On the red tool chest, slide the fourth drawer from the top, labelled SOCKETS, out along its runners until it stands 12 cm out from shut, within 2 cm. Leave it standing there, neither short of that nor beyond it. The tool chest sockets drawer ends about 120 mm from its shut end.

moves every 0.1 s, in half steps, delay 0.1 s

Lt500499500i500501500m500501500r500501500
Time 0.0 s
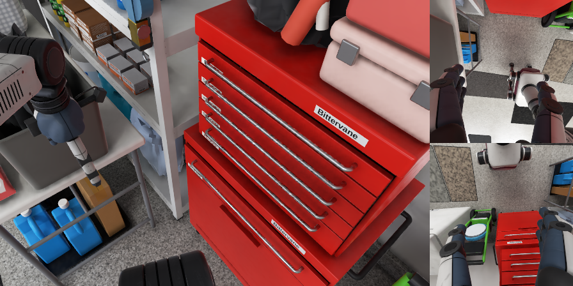C549 R490632271500600500437500577126t500425645i523574647m500574647r477574647e506575193 L431635358500600500563500422126t500576645i523426647m500426647r477426647e419566280

L502502500500498498500t500491500i500509500m500509500r500509500
L508508502500496494500t500488500i500512500m500512500r500512500
L518516504500492488500t500489500i500511500m500511500r500511500
L530524505497486480500t500491500i500511500m500511500r500511500
L538532509497482474500t500493500i500511500m500511500r500511500
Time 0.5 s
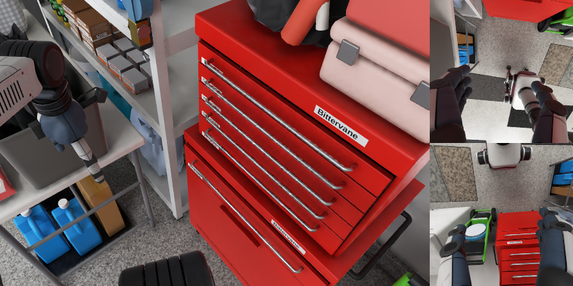C549 R490632271500600500437500577126t500425645i523574647m500574647r477574647e506575193 L434638358506600500566496425108t500564645i523438647m500438647r477438647e418566280

L542536509497480470500t500494500i500511500m500511500r500511500
L542538509497478470500t500494500i500511500m500511500r500511500
L544536509497478468500t500493500i500511500m500511500r500511500
L544536511497478468500t500492499i500511500m500511500r500511500
L546536511497478468500t500491499i500511500m500511500r500511500
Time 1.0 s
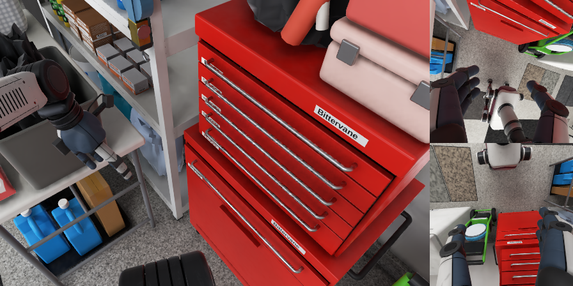C549 R490632271500600500437500577126t500425645i523574647m500574647r477574647e506575193 L446647360533594500575474440084t500556646i523454647m500454647r477454647e416565286

L546536511497478470500t500491500i500512500m500512500r500512500
L546536513499478470500t500490500i500512500m500512500r500512500
L546536513499478468500t500490500i500512500m500512500r500512500e497506528
L546534513497478468500t500490500i500506500m500506500r500506500e509512526
L546534513497478468500t500489500i500506500m500506500r500506500e501512534
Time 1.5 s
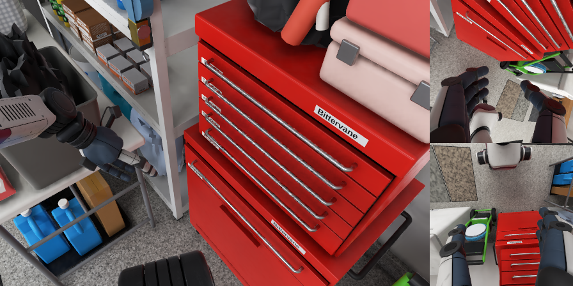C549 R490631271500600500437500577126t500425645i523574647m500574647r477574647e506575193 L459657364557582507575451456055t500543645i523471647m500471647r477471647e413566293

L548534515497478468500t500488500
L548534515497478468500t500488500
L548532515499478468500t500496499i500503499m500503499r500503499
L548532515499478470500t500486496i500508498m500508498r500508498e503526548
L550530517497478470500t500496499i500502499m500502499r500502499e521532539
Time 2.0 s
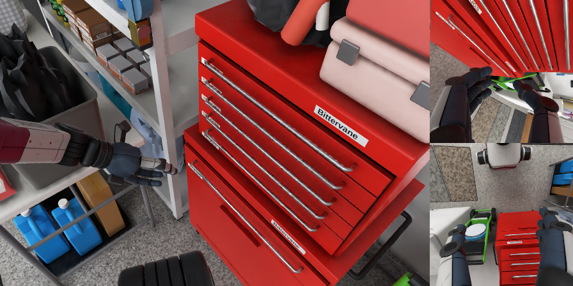C549 R490632271500600500437500577126t500425645i523574647m500574647r477574647e506575193 L473665368576563518565429473037t500531645i523476647m500476647r477476647e411569305

L551530519497478468500t500488497i500505499m500505499r500505499e533540537
L551528521499478468500t500501501i500496501m500496501r500496501
L551528521499478468500
L553526521499478468500
L553524523499478468500t500503501e537554533
